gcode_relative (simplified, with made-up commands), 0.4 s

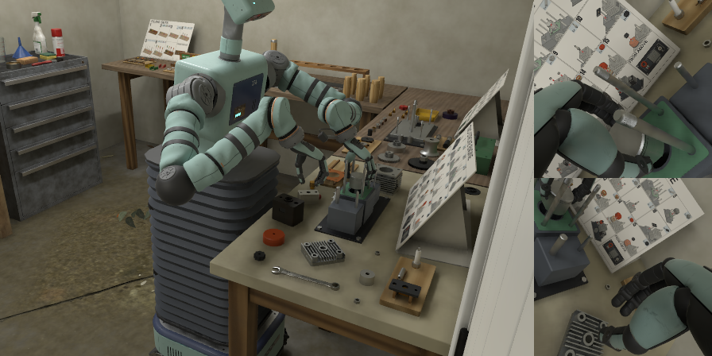R 415 -220 192, 0 0 -100, 91 42 0, 23, tips 12 21 105, 18 57 105, 4 57 105. L 479 -3 132, -2 1 -100, -100 -1 2, 39, tips 13 -13 105, 17 -65 105, 4 -65 105. Base. Camera 817 -1274 694, -41 82 -41, 89 46 3

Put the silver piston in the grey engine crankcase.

T2 G91 G1 X-0.1 Y0.1 Z0.3 A0.0 B0.1 C-0.5 S46.0
T2 M100 (thumb) 0.0 7.1 0.2
T2 M100 (index) 0.3 -6.5 0.2
T2 M100 (middle) 0.0 -5.7 0.3
